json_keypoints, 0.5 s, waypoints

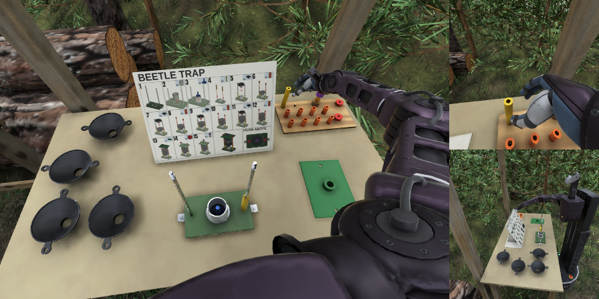R 577 -504 114, 40 40 -82, 71 -71 0, 42, tips 13 12 105, 20 66 105, 5 67 106, -8 34 55, -18 33 50. Base. Camera 116 -30 633, 51 -20 -84, -37 -93 0
{"arm": {"points": [528.3, -551.8, 213.0, 554.7, -481.9, 114.1, 598.7, -525.7, 114.4], "thumb": [12.7, 11.8, 104.5], "index": [20.0, 66.3, 105.0], "middle": [4.8, 66.7, 105.5], "ring": [-8.3, 34.0, 55.2], "little": [-17.9, 32.8, 49.6]}, "base": [0.0, 0.0, 0.000]}

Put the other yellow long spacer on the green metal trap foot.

{"arm": {"points": [534.8, -543.5, 198.5, 564.3, -477.8, 99.1, 601.2, -514.4, 99.4], "thumb": [12.7, 16.9, 104.5], "index": [20.0, 61.3, 105.0], "middle": [5.8, 61.7, 105.5], "ring": [-8.3, 34.2, 54.5], "little": [-17.7, 32.8, 49.8]}, "base": [-0.1, 0.2, 0.000]}
